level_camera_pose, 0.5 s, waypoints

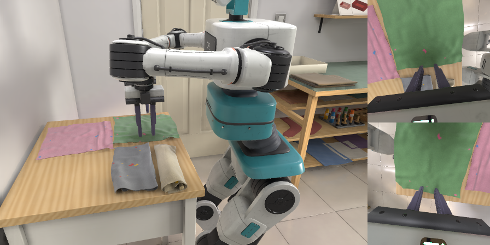R -181 433 1088, 0 100 0, -97 0 -22, 36. L -132 432 870, 0 100 0, 98 0 22, 35. Base. Camera 1270, 0 41 91, 100 0 0
R455608522500600500403500478036 L467608467500600500598500522035 B500500500

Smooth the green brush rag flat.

R455614523500600500402500478036 L467614469500600500598500522036
